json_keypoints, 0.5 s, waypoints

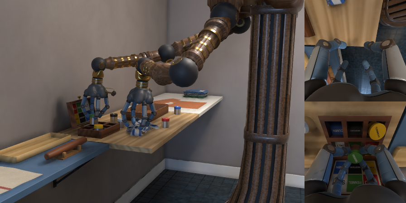R 800 172 100, 12 0 -99, 72 69 9, 43, tips 0 -31 178, 32 0 177, 0 31 178, -31 0 177. L 475 318 111, 12 0 -99, -72 -69 -8, 79, tips 0 50 179, 50 0 179, 0 -49 179, -49 0 179. Base. Camera -209 1913 494, 35 -92 -16, -93 -36 1
{"right": {"points": [785.6, 172.6, 218.8, 777.9, 150.3, 97.1, 822.9, 193.6, 102.5], "thumb": [0.0, -31.4, 177.5], "index": [31.5, -0.1, 177.2], "middle": [0.0, 30.8, 177.6], "ring": [-31.0, -0.3, 177.2]}, "left": {"points": [460.0, 318.5, 230.6, 439.0, 283.7, 107.2, 510.1, 352.6, 115.7], "thumb": [0.0, 49.7, 179.2], "index": [49.7, -0.1, 178.6], "middle": [-0.1, -49.3, 179.2], "ring": [-49.4, 0.1, 179.0]}, "base": [0.0, 0.0, 0.000]}

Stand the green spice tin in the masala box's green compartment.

{"right": {"points": [786.4, 170.4, 219.5, 784.0, 153.2, 98.4, 818.5, 186.4, 102.5], "thumb": [0.0, -25.7, 175.0], "index": [23.1, 0.0, 173.7], "middle": [0.0, 22.5, 174.6], "ring": [-22.6, 0.0, 173.7]}, "left": {"points": [460.1, 318.3, 230.6, 438.8, 283.3, 107.3, 510.3, 352.6, 115.8], "thumb": [0.0, 49.8, 179.2], "index": [49.1, -0.1, 178.8], "middle": [-0.1, -49.7, 179.3], "ring": [-49.0, 0.1, 179.1]}}
